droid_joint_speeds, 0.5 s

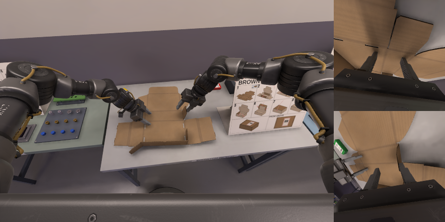R joints 83 22 -108 82 -48 9 -31, 564 -90 92, -1 41 -91, 3 -91 -41, 53. L joints 80 24 -124 80 -23 13 62, 549 103 18, 2 -53 -85, 100 2 1, 64. Torso joints 852. Base. Head 0 54. Camera 117 -1 688, 58 0 -81, 0 -100 0

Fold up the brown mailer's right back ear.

[-0.14, -0.08, 0.09, -0.08, 0.16, 0.00, -0.02, 0.50, 0.01, 0.01, 0.00, 0.03, 0.00, -0.02, 0.00, 0.41, 0.000, 0.000, 0.000, 0.003, 0.00, 0.00]
